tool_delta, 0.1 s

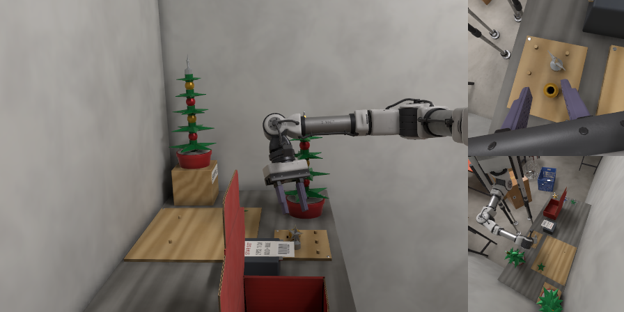R 137 428 1152, 16 86 -48, -94 -1 -33, 44. Base. Camera 512, -1 24 97, 100 4 0

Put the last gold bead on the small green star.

R488504527504500494500 B500500500
